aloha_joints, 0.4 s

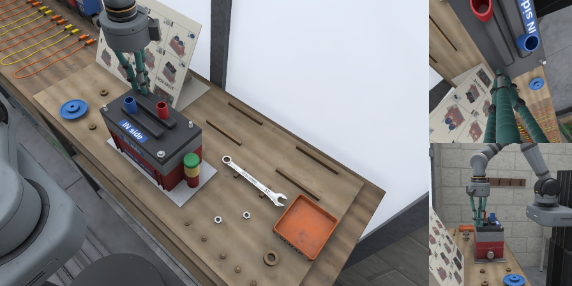R joints -65 66 22 111 -15 55 61, 461 140 1042, 0 0 -100, -97 -24 0, 16. Torso joints 839. Base. Camera 155 -365 1560, 46 37 -81, 65 -76 2
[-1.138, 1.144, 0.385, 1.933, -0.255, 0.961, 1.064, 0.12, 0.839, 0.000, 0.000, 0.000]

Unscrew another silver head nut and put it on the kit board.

[-1.023, 1.005, 0.343, 2.004, -0.245, 0.926, 0.158, 0.10, 0.839, 0.000, 0.000, 0.000]
